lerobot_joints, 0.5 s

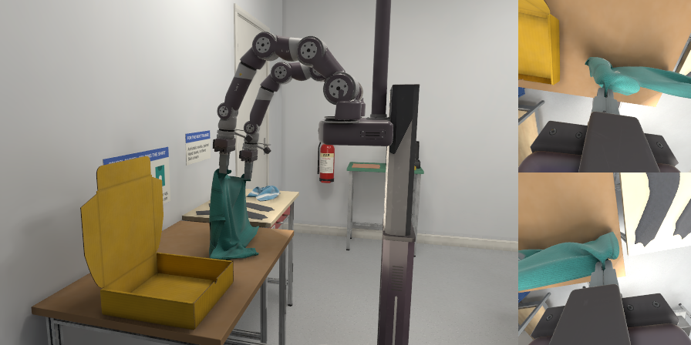R joints -4 53 28 76 0 18 4, 508 -157 264, 9 0 -100, 0 -100 0, 5. L joints -5 39 29 84 -1 22 5, 502 153 341, 10 0 -100, 0 -100 0, 4. Torso joints 994. Base. Camera -64 1541 580, 29 -94 -16, -96 -29 0
{"right_j1.pos": -4.2, "right_j2.pos": 52.7, "right_j3.pos": 28.4, "right_j4.pos": 75.9, "right_j5.pos": -0.3, "right_j6.pos": 17.7, "right_j7.pos": 4.5, "right_grip.pos": 5, "left_j1.pos": -4.8, "left_j2.pos": 39.2, "left_j3.pos": 28.9, "left_j4.pos": 83.9, "left_j5.pos": -0.7, "left_j6.pos": 22.4, "left_j7.pos": 5.3, "left_grip.pos": 4, "t1.pos": 993.8, "forward.pos": 0.0, "left.pos": 0.0, "turn_left.pos": 0.0}

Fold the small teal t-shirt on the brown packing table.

{"right_j1.pos": -4.1, "right_j2.pos": 48.7, "right_j3.pos": 29.1, "right_j4.pos": 77.6, "right_j5.pos": -0.4, "right_j6.pos": 19.3, "right_j7.pos": 4.5, "right_grip.pos": 7, "left_j1.pos": -4.8, "left_j2.pos": 35.4, "left_j3.pos": 29.3, "left_j4.pos": 84.7, "left_j5.pos": -0.7, "left_j6.pos": 24.8, "left_j7.pos": 5.3, "left_grip.pos": 0, "t1.pos": 972.5, "forward.pos": 0.0, "left.pos": -0.1, "turn_left.pos": 0.0}
